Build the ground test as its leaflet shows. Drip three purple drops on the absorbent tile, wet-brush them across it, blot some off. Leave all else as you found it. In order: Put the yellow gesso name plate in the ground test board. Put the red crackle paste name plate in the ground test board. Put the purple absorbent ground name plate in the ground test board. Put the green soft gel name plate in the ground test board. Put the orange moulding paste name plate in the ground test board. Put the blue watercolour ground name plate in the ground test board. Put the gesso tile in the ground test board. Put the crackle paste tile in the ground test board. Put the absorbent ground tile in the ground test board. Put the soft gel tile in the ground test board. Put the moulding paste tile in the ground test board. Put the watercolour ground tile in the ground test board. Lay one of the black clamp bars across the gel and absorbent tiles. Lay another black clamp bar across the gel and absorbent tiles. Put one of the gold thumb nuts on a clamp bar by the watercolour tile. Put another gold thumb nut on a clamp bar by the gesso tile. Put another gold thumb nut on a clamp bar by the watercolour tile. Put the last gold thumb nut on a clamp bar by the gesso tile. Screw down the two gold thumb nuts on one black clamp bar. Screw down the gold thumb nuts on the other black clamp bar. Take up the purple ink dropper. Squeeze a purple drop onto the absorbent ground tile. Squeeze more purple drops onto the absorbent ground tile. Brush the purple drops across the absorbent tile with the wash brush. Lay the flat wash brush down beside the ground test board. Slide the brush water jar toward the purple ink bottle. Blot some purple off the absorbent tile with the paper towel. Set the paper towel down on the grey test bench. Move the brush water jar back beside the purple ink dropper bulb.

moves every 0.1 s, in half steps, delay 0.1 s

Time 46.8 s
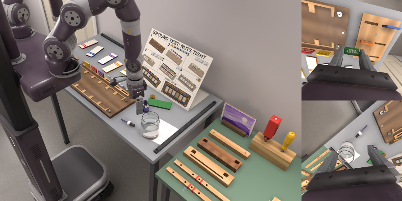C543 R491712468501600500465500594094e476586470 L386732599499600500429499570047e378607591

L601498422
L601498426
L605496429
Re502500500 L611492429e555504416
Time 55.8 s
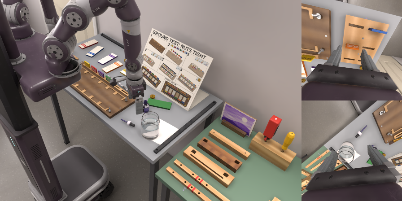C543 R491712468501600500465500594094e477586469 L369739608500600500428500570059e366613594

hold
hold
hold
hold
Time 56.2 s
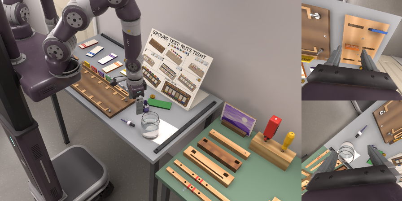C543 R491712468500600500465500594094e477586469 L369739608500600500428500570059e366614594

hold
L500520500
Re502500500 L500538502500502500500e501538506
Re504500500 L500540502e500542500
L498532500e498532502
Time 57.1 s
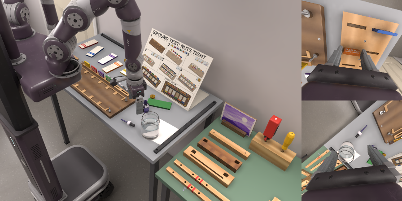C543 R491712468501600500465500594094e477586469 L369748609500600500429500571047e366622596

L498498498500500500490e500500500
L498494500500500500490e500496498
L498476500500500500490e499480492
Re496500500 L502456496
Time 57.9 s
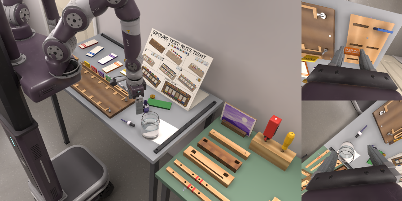C543 R491712468501600500465500594094e477586469 L374738605500600501429499570047e369613590

L599502418
L598502416
L594500414
L592496412
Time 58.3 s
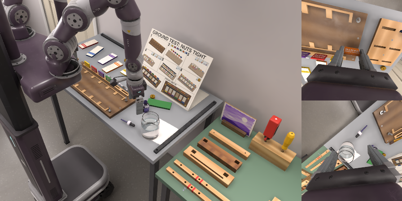C543 R491712468501600500465500594094e477586470 L395737588500600500429500571047e389611581

L590492409
L592490408
L598490412
L603488421e557498425
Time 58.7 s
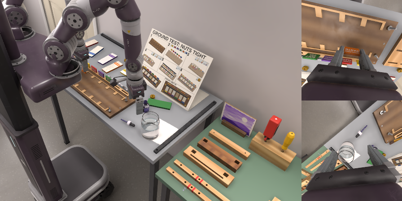C543 R491712468501600500465500594094e477586469 L413737568500600501429499571047e407610565

Re502498500 L610488431e540502431
L618490440
L619490450
L616492456
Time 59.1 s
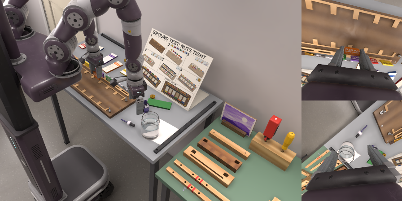C543 R491712468500600500465500594094e477586470 L436735553500600500429500571047e418611550

L605502467
L586512475
L551524486
L519530494
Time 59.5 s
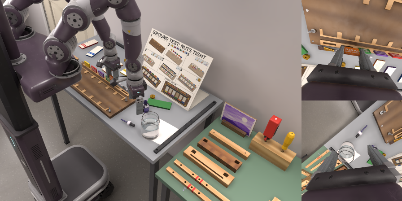C543 R491712468501600500465500594094e477586470 L460736545500600500429500571047e425620544

L502520498
hold
hold
hold
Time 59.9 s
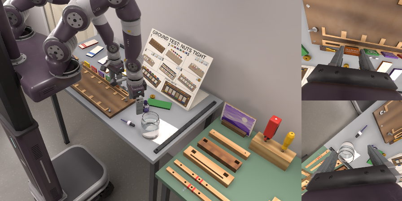C543 R491712468501600500465500594094e477586470 L461740544500600500429501571047e425622544

hold
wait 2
L498500502
L498506502500500502500
L498510502
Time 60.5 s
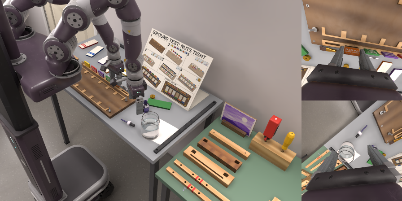C543 R491712468500600500465500594094e477586470 L461740545500600500429500571047e425622544

L498510500
L498508500
L498510500
L498510500
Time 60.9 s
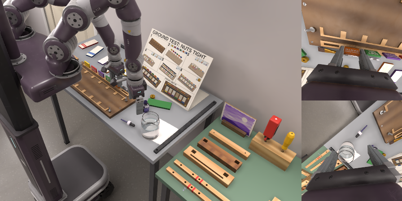C543 R491712468500600500465500594094e477586470 L461742545499600500429500571047e426625544

L498508500
L496508500
L496506500
hold
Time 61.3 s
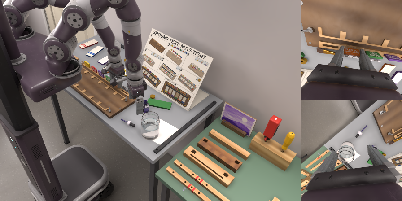C543 R491712468500600500465500594094e477586470 L461745545500600500429500571047e426627544

L498498500
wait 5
L496498502500498500510
L496498502500498500509
hold
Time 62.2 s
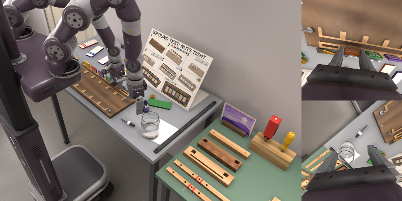C543 R491712468500600500465500594094e477586470 L461745545499600500429500570055e426627544

hold
L498492500
L498472500
L488454505
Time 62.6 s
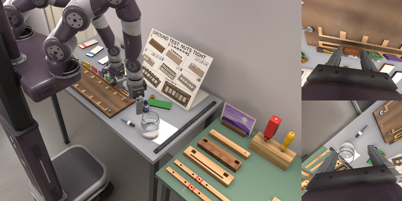C543 R491712468500600500465500594094e477586470 L461744545499600500429500570056e426627544

L458452520
L424462538
L399478552
L387492558
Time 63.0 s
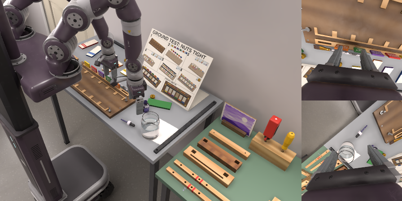C543 R491712468500600500465500594094e477586470 L451735550500600500429500570056e422616547

L382500562
L382500562
L382500560
Re502500500 L380500560e429494558
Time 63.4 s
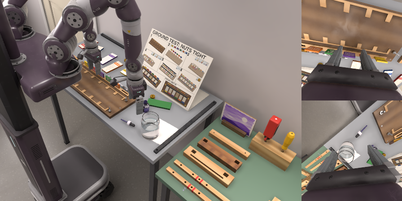C543 R491712468500600500465500594094e477586469 L427735564500600499429500570056e414610558

Re504500500 L380500560500500500500e403498554
Re504500500 L380498560498500500503e389500549
Re504500500 L382498560e386502542
Re502498500 L386498562e381504534
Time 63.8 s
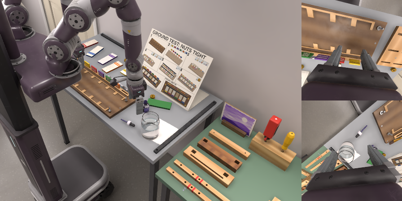C543 R491712468500600500465500594094e477586469 L401735577500600500429500570059e398608571

L386498562e383504530
L386498562e387502528
L384498562
L386496564
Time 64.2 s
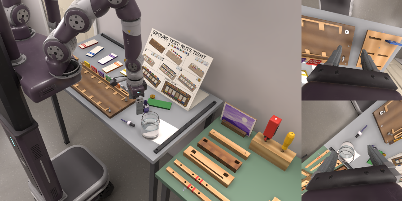C543 R491712468500600501465500594094e477586469 L373735591500600499429501570059e371609587

L386496566502500500500
L390496567
L398500559
L417506549
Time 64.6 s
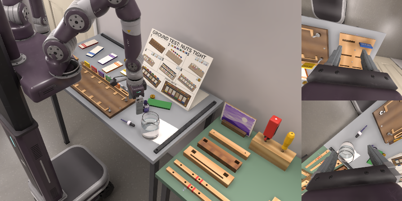C543 R491712468500600500465500594094e477586469 L353736602501600499429501570059e355609595

L451518530
L481524516
L495516508
hold
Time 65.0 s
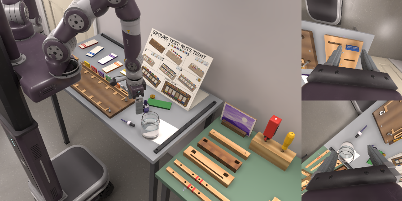C543 R491712468501600500465500594094e477586469 L344740607500600500429500570059e345613599

hold
hold
hold
hold
hold
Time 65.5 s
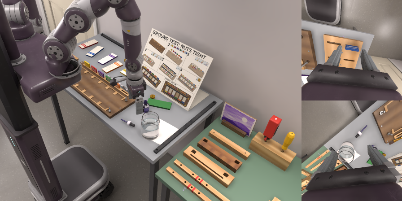C543 R491712468501600500465500594094e477586469 L344740607500600500429500570059e346614598

hold
L500518502500498498500
L501536506
L500538504
L500530502
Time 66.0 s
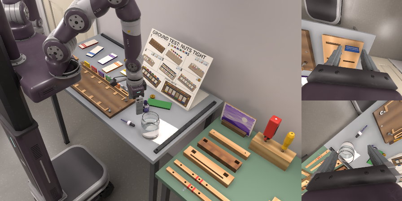C543 R491712468500600500465500594094e477586469 L345744608500600500428500569059e345617600

L500516500
L500504498502500500460
L498498498502500500460
L498498500500500500460
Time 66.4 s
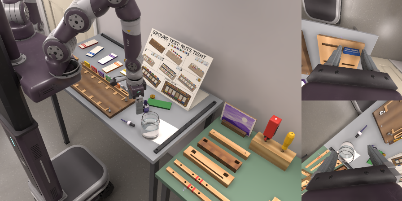C543 R491712468501600500465500594094e477586469 L345748608500600500428500569048e345622600

L498498500500500500490
L500496500500500500490
L500476500500500500490
L502456496
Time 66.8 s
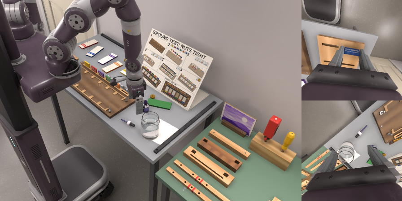C543 R491712468501600500465500594094e477586469 L345748608500600500428500569047e345621600

L522446482
L547450464
L575470444500500502500
L592492430
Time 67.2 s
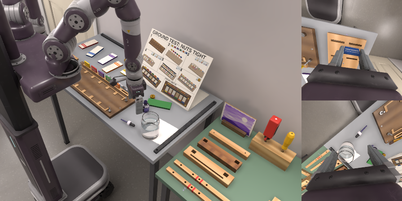C543 R491712468501600500465500594094e477586469 L351737604500600501428499569047e354611590

L601502422
L601502420
L601500420
L599500418
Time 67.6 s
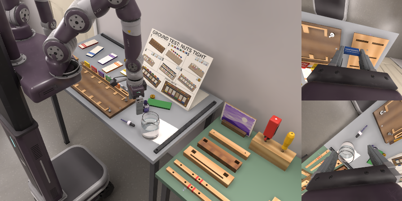C543 R491712468501600500465500594094e477586469 L373736590498600502428497569047e369611572

L587508395494502499500e595496474
L589504399e597494466
L600492416e596488456
Re496500500 L598492416498500498500e592490452
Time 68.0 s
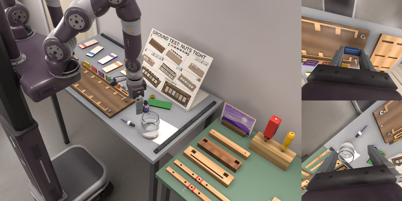C543 R491712468501600500465500594094e478586469 L392735575499600502428498570047e381610565

L598492416498500496500e585492449
L597494420
L603494427
L606494431
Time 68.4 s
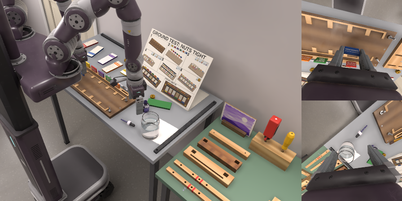C543 R491712468501600500465500594094e477586469 L414734559500600502428499570047e396609553

L610494439
L613496446
L615498450
L616498454
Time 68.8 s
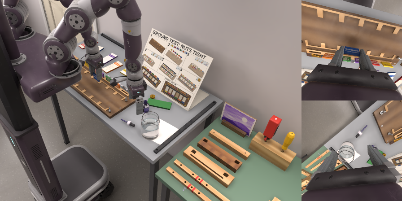C543 R491712468501600500465500594094e477586469 L437733546500600502428499570047e407613544

L618500458
L616502462
L601510469
L578518477498502498500
